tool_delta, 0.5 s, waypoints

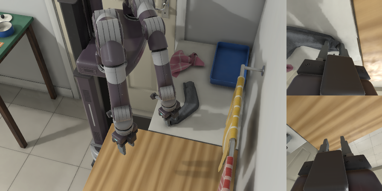R -111 1117 710, 0 100 -1, -64 -1 -77, 40. L 83 1254 941, 11 99 8, -76 14 -63, 37. Base. Camera 2070, -3 75 66, 100 4 0

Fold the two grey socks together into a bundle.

R500500500500500500500 L500483506501500500479 B500500500
